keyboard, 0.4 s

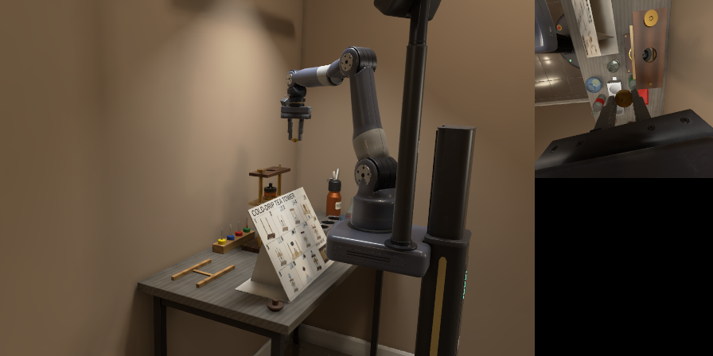R 114 171 1826, 1 100 -2, -95 1 31, 29. Base. Camera 614, 0 18 98, 100 -3 0

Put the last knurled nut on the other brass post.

> a44 f59 w34 q30 x10
